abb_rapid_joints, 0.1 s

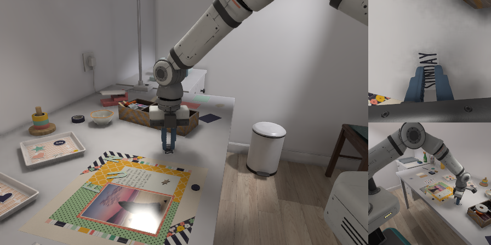R joints -54 56 79 0 45 47, 433 520 754, 0 0 -100, 13 -99 0, 14. Torso joints 446. Camera -210 505 1106, 92 -4 -39, -3 -100 4
MoveAbsJ [-54.3,55.6,79.2,-0.1,45.3,47.0], vmax, fine, tool0;
g_MoveTo 13.9;
Set_torso [446.0];

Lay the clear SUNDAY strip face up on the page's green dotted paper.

MoveAbsJ [-53.9,53.4,84.4,-0.2,42.3,37.1], vmax, fine, tool0;
g_MoveTo 13.8;
